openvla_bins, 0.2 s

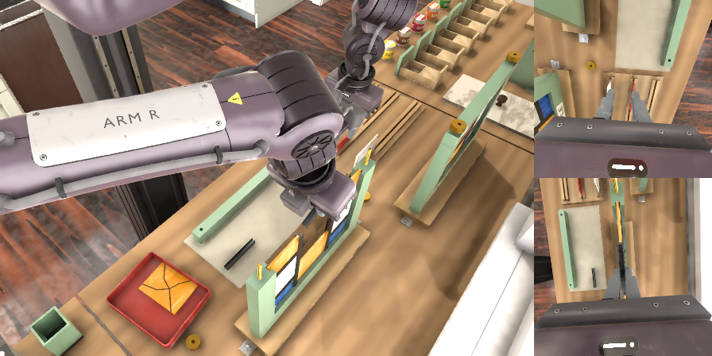R 78 41 607, 21 40 89, 76 51 -41, 8. L 169 -110 868, -1 63 78, -76 -51 41, 28. Base. Camera 766, 0 -63 -77

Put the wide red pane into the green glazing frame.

128 128 128 128 128 128 0 136 118 163 128 128 128 65 128 128 128
